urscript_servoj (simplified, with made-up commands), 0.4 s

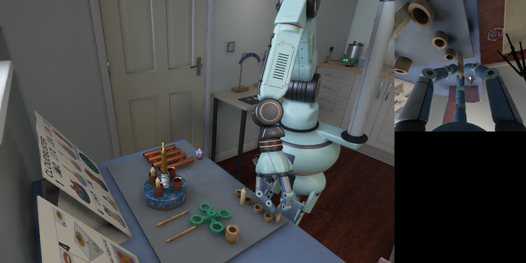R joints -19 24 119 64 22 -170, 425 255 59, 18 46 -87, -67 71 23, 15, tips 0 -14 147, 14 8 146, -13 8 146. Torso joints 273. Base. Camera 896 515 509, -54 -72 -43, -80 60 1
servoj([-0.3379, 0.4119, 2.0791, 1.1099, 0.3783, -2.9646])
rq_move(229)
set_thumb([0.000, -0.014, 0.147])
set_index([0.014, 0.008, 0.146])
set_middle([-0.013, 0.008, 0.146])
set_torso([0.273])
set_base([0.000, 0.000, 0.0000])

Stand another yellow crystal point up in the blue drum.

rq_move(255)
set_thumb([0.000, -0.009, 0.146])
set_index([0.009, 0.005, 0.145])
set_middle([-0.009, 0.005, 0.145])
